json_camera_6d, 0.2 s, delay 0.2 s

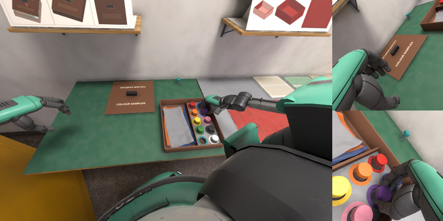R 233 -3 653, -5 54 84, -47 -75 46, 25, tips 15 26 124, 23 66 125, 7 65 126, -10 43 56, -22 42 51. L -363 32 373, 6 42 90, -45 82 -35, 50, tips 15 -14 124, 21 -79 126, 4 -79 125, -13 -79 122, -28 -82 109. Base. Head -30 48. Camera 559, 5 -61 -79
{"right": {"position": [0.233, -0.003, 0.653], "rotation": [-0.881, 0.370, -0.293, -0.470, -0.753, 0.461], "gripper": 0.025, "thumb": [0.015, 0.026, 0.124], "index": [0.023, 0.066, 0.125], "middle": [0.007, 0.065, 0.126], "ring": [-0.010, 0.043, 0.056], "little": [-0.022, 0.042, 0.051]}, "left": {"position": [-0.363, 0.032, 0.373], "rotation": [0.892, 0.382, -0.241, -0.448, 0.821, -0.353], "gripper": 0.050, "thumb": [0.015, -0.014, 0.124], "index": [0.021, -0.079, 0.126], "middle": [0.004, -0.079, 0.125], "ring": [-0.013, -0.079, 0.122], "little": [-0.028, -0.082, 0.109]}, "base": [0.000, 0.000, 0.000], "head": [-0.522, 0.838]}

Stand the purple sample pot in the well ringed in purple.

{"right": {"position": [0.232, -0.003, 0.653], "rotation": [-0.882, 0.370, -0.293, -0.469, -0.753, 0.461], "gripper": 0.023, "thumb": [0.015, 0.026, 0.124], "index": [0.023, 0.066, 0.125], "middle": [0.007, 0.065, 0.126], "ring": [-0.010, 0.044, 0.056], "little": [-0.021, 0.041, 0.052]}, "left": {"position": [-0.363, 0.032, 0.372], "rotation": [0.892, 0.382, -0.241, -0.448, 0.821, -0.353], "gripper": 0.050, "thumb": [0.015, -0.014, 0.124], "index": [0.021, -0.080, 0.126], "middle": [0.004, -0.079, 0.125], "ring": [-0.013, -0.080, 0.122], "little": [-0.028, -0.082, 0.109]}, "base": [0.000, 0.000, 0.001], "head": [-0.519, 0.838]}
